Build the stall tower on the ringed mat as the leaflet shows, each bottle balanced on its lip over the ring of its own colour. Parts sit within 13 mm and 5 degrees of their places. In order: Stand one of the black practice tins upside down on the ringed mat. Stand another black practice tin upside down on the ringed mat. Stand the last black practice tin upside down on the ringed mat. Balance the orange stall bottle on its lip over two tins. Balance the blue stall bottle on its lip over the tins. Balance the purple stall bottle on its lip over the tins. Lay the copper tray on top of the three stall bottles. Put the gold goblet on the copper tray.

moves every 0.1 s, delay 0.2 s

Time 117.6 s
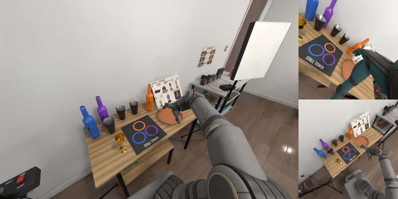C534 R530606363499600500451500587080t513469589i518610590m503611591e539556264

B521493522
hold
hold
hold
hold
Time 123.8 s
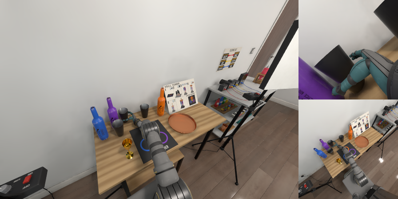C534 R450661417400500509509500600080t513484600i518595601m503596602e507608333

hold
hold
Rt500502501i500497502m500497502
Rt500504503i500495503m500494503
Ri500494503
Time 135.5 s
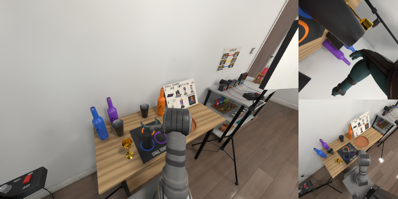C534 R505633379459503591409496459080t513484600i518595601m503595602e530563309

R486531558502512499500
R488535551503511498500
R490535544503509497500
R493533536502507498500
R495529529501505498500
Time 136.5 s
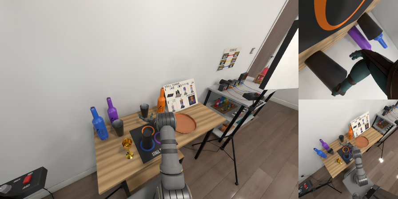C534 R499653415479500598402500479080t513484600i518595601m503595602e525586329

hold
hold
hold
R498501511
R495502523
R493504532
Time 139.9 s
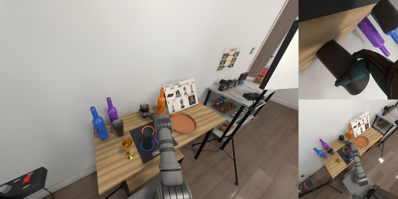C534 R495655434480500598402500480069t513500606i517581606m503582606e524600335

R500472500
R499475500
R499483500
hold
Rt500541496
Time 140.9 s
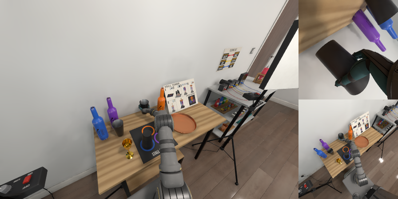C534 R495643434480500598402500480069t513500606i517581606m503582606e524592332

R500494498495500504500
R500489496489499509500
R501487494483499514500
R502489492479499517500
R503491492475499520500
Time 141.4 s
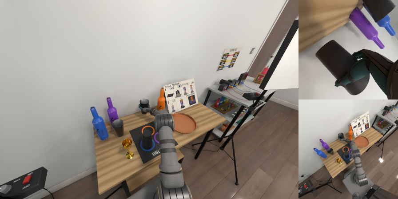C534 R495641433479505598402493479069t513500606i517581606m503582606e524591331

R504493491473499522500
R504494490472499523500
R503495489471499524500
R504496488471499524500
R504498487471499524500
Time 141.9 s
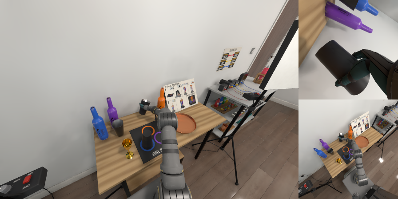C534 R496639429472533590410458488069t513500606i517581606m503582606e527586329

R505500485471500524500
R505501484472500524500
R506503482472501524500
R507504480472501524500
R507506478472501524500
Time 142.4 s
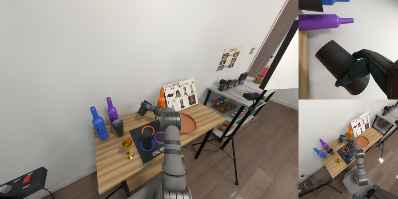C534 R498640422456554572430429511069t512500606i518581606m503582606e530583327

R507507477472502524500
R507509476472502525500
R507509476472502525500
R507510477472502525500t502540497
R506510478473502525500
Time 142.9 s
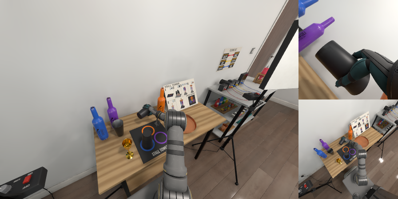C534 R500643412437560549459420544069t512500605i517581606m503582606e534581326

R506511479473502525500
R505511479473502525500
R505511481473502525500
R504512482472502525500
R504512483473502525500
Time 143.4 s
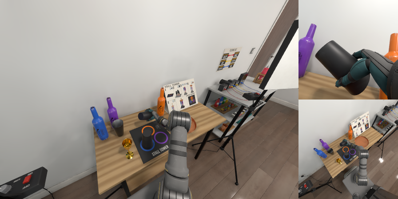C534 R502647403418549530488434574069t512499605i517581606m503582606e538581325

R502513484473502525500
R502513485474503524500
R502512485474503524500t504540497
R502512485477502522500
R502511486480502519500
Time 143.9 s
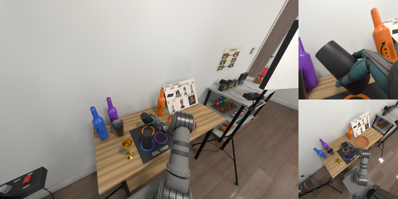C534 R502652395405525518510467594069t511499605i517581606m503582606e542583325

R502511487483502516500
R501509488487502513500
R501508488490501509500
R502507490494501506500
R501504493
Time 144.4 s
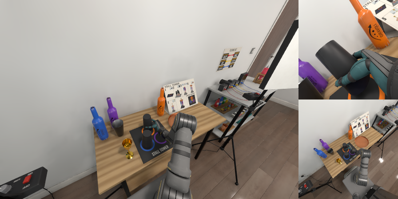C534 R503656390402505518517497598069t513499606i517581606m503582606e545585326

hold
hold
hold
R500505500499499501500
R500510499
R500514500
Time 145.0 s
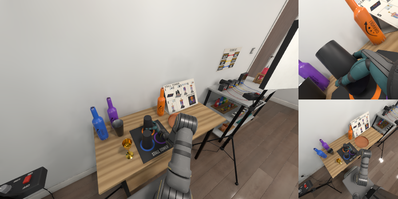C534 R503657387402502518518501598069t513499606i517581606m503582606e547586326

R500514500
R500511500
R500508500
R500505500
hold
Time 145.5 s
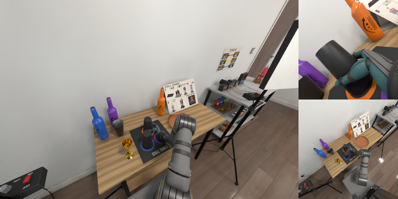C534 R503662387401501517517502598069t513499606i517581606m503582606e547590328

hold
hold
Rt500520501i500486501m501491500
Rt499500500i500499500m500499500
Rt500499500i500501500m500501500
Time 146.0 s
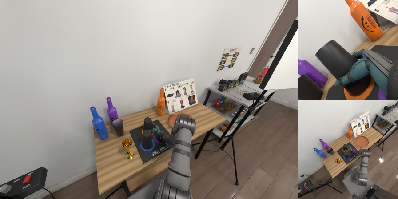C534 R504664387402501517517502598069t513499606i517581606m503582606e547591328

Rt501500500i500501500m500502500
Rt501500500i500502500m500502500
Rt501499500m500503500
Rt500491497i500508497m500509498
Rt500486494i500512495m500510497
Rt500487493m500508497
Rt500494497i500505498
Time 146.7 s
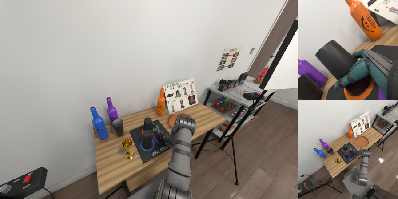C534 R503664387402501517517502598080t513493604i518586605m503587605e547591328

Rt501500500
Rt500502501i500499500
hold
hold
hold
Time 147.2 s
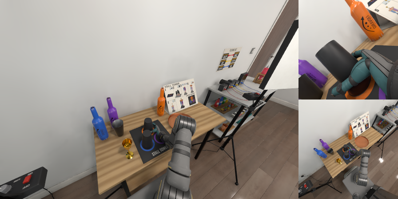C534 R503664387402501517517502598080t513483600i518596601m503595602e547591328

R504489499
R509478499500501500500
R513463499
R513453499499502500500
R506442502497504500500
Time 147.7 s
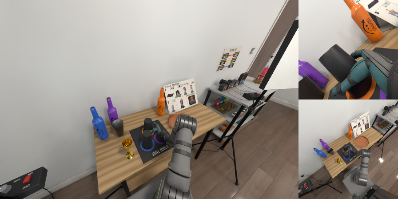C534 R506658387402501518518502598080t513484600i518595601m503595602e548586325

R494436506495507500500
R476438511493511501500
R459446516492514501500
R448457518491516502500
R444467518491517501500
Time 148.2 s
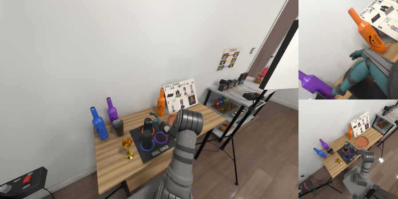C534 R504636390404502527527508596080t513484600i518595601m503595602e542570314

R446476514492517501500
R451483510493517500500
R457488506494516499500
R463492503495515498500
R468495500495515497500
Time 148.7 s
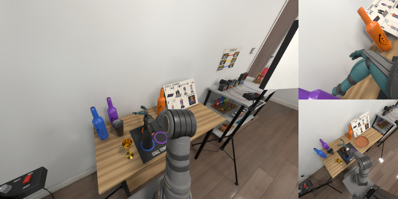C534 R483623397413505549549519585080t513484600i518595601m503595602e529560303

R472499498495515497500
R474501495496516497500
R474504491497517496500
R472509485499520496500
R470514479500523496500
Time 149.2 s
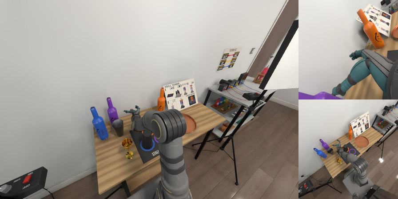C534 R470622397426512566567522571080t513484600i518595601m503595602e520559301

R469520472503526496500
R469524466506528495500
R470529461510529495500
R471532457512529494500
R474536457512526494500
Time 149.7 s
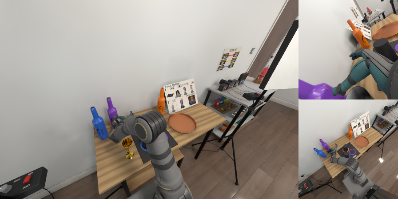C534 R458629387453513587588515546080t513484600i518595601m503595602e507565305

R477539460511523494500
R483538468508517495500
R488536475506512496500e464543493
R493529483e473529488
R496523489502503499500e479519486
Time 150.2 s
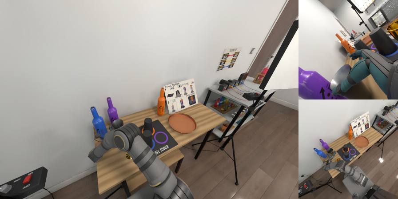C534 R449644371485502599599502515080t513484600i518595601m503595602e484586310

R498514494
hold
hold
hold
hold
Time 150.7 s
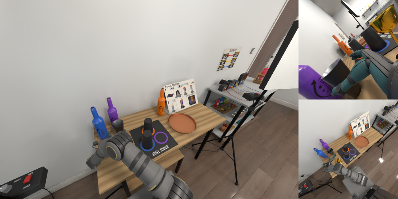C534 R448651367489500599599500511080t513484600i518595601m503595602e476595306

hold
R501499501
hold
R501499502
hold
R501499501
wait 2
R501509506
R500519512
R499526520
R498526524
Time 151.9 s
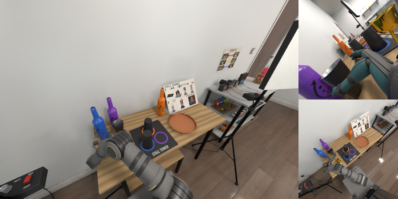C534 R448652368488500599599500512080t513484600i518595601m503595602e476595307

R498520526500500500500
R498514525
R498509521
R499505517
R500502511
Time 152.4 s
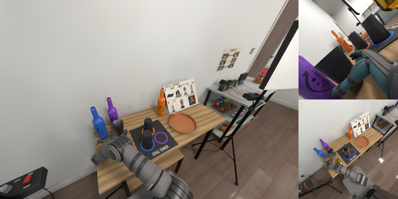C534 R447661377489500599599500511080t513484600i518595601m503595602e475606309

hold
hold
hold
Rt500502501i500498501m500497501
Rt500504503i500496503m500495503
Rm500495503
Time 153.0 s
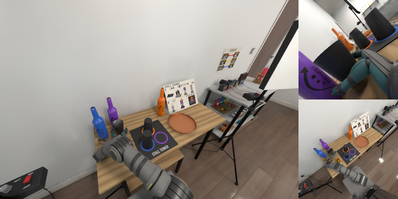C534 R446662381489500599599500511080t513484600i518595601m503595602e475609310

Rt500505503i500494503m500495502
Rt500506502i500493502m500494500
Rt500506502i500494502m500494500
Rm500495500
Ri500494500m500494500
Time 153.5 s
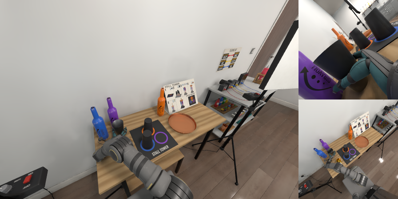C534 R446662381489500599599500511080t513489603i518588604m503588605e475609310

Rt500504500m500495500
Rt500505500i500496500m500495500
Rt500505500i500495500m500495500
Rt500504500i500495500m500495500
Ri501500500m500495500
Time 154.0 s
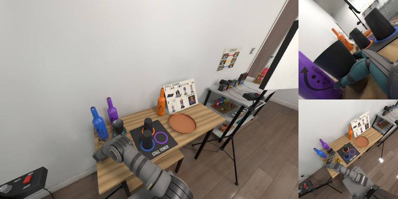C534 R446662381489500599599500511071t513496605i517580605m503580605e475609310

Rt500501500i500502500m500495500
Rt500509501i500493501m500498500
Rt501527500i499482500m500492500
Rt502542494i499472497m500487498
Rt503545492i499471496m500485498
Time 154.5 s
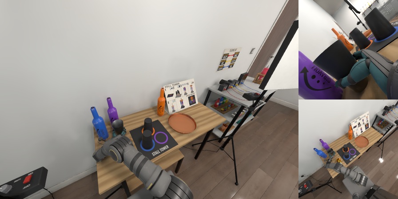C534 R446662381489500599599500511065t513499604i518577606m503576605e475609310

R501498501t503544491i500471496m500484497
R501492501m501483497
R501484501t503542491
R500477500
R500472500
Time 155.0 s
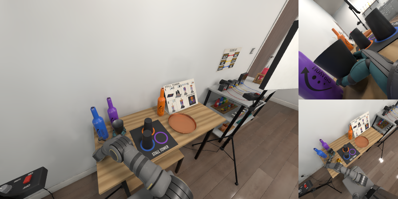C534 R446661381489500599599500511061t512502605i518576605m504575605e475609310

R500472500
R501475500
R501483500
hold
hold
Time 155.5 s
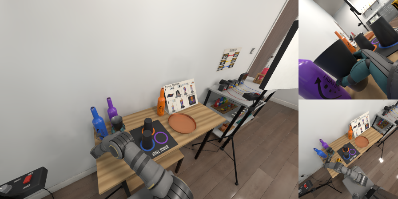C534 R446651381489500599599500511061t512502604i518576605m504575605e477600310

hold
hold
R504486501498498497500
R509472503496496493500
R517460505492493487500
R524457507489490481500
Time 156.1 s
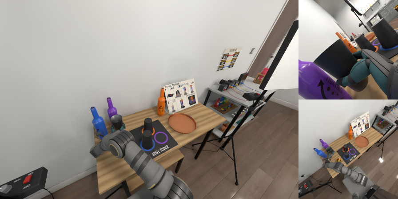C534 R447648381488501599599498512061t512502604i518576605m504575605e478598310

R530457508487487476500t505543492i499470496
R533459508487485472500
R534462508487484470500
R534465508489484469500
R535468508490484469500
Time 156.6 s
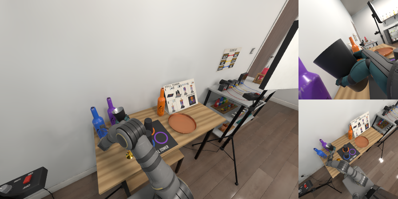C534 R457632384475523594591473531061t513502604i518576605m504575605e490576306

R534471507492484469500
R534474506494484469500
R533476505497483469500
R533479504499482468500
R533481503501482468500
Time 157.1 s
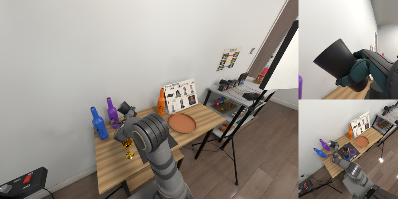C534 R470620387470547583561443555061t514502604i518576605m504575605e507560296

R533484502503482468500
R532486502505483469500
R531488501506483471500
R530490500508483472500
R530493499509484473500
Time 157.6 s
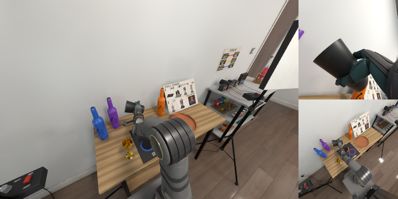C534 R484613388474558577514423562061t514502604i518576605m504575605e519554285

R530495498511484473500
R530497497512484472500
R531499496513484471500
R532502494515485471500
R532504493516486471500
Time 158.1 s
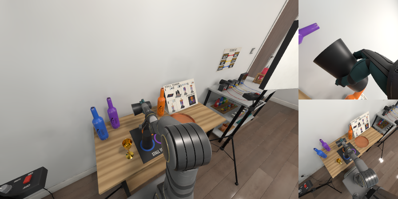C534 R496610387479556580468419549061t514502604i518576605m504575605e525552281

R532507491517487471500
R531509490517488471500
R531512488518489471500
R531515487519490471500t502543491m499484497
R530518485520491471500
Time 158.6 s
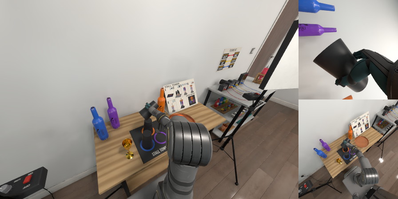C534 R510612384485544589429433521061t514502604i518576605m504575605e527553283

R530521484520492471500
R529526484521492471500
R528533484521492472500
R525543486520492474500
R521551487519493476500t501543492
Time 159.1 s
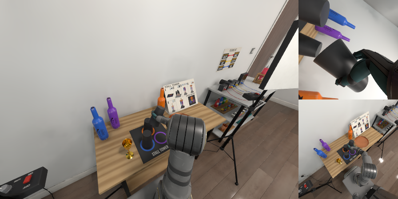C534 R523620377487523597406466496061t514502604i518576605m503575605e529554290

R515555491515495482500
R509553494512496487500
R504547497507498492500
R500540498504499495500
R499530499
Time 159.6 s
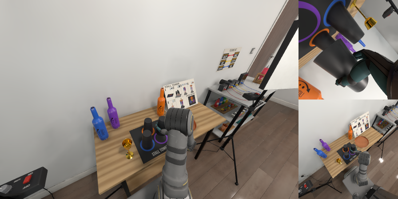C534 R530640373483504598402497483061t514502604i518576605m503575605e532565311

R498522500
R498513500
hold
Rt500543492
hold
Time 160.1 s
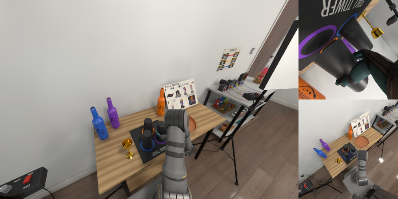C534 R529651372482502598402501482061t514502604i518576605m503575605e534575321

hold
hold
R500500501500499500500
hold
hold
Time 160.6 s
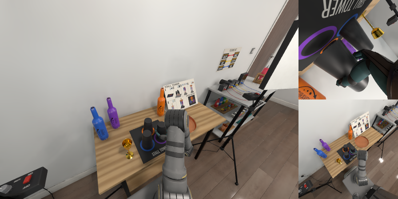C534 R529651372483502598402501482061t512502604i518576605m503575605e534575321

R499499500
hold
Rt503543492
hold
hold
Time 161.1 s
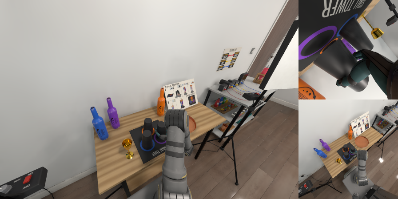C534 R529651372482502598402501482061t512502604i518576605m503575605e534575321

R500505500
R500510500499500500500
R500514501
R500513501e506509506
R500511500t504543492e509507503
R500508500e510505501
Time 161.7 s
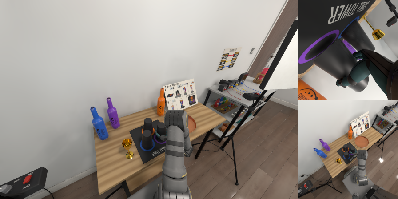C534 R529654373482503598402501482061t512502604i518576605m503575605e534577323

R500505500
hold
hold
hold
hold
hold
